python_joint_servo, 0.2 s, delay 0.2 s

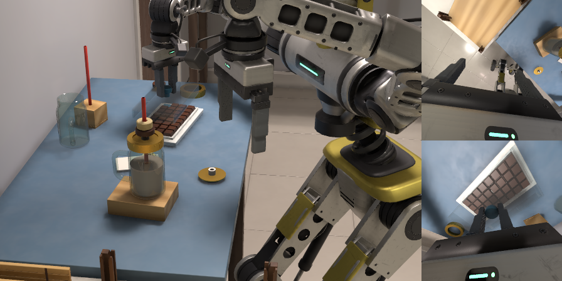R joints 120 81 -107 126 -79 98 -65, 324 -325 94, 0 -1 -100, 94 35 0, 27. L joints 149 47 -126 82 -55 107 -153, 420 320 296, 0 0 -100, 0 -100 0, 110. Torso joints 301. Base. Camera 830 1187 762, -34 -82 -45, -92 38 0
right.servo_j([2.093, 1.414, -1.867, 2.207, -1.384, 1.705, -1.135])
right.gripper.move(0.027)
left.servo_j([2.598, 0.827, -2.196, 1.430, -0.967, 1.862, -2.664])
left.gripper.move(0.110)
torso.move(0.301)
base.move(0.000, 0.000, 0.000)

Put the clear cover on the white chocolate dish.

right.servo_j([2.058, 1.381, -1.887, 2.222, -1.404, 1.641, -1.080])
right.gripper.move(0.023)
left.servo_j([2.598, 0.828, -2.196, 1.430, -0.966, 1.862, -2.664])
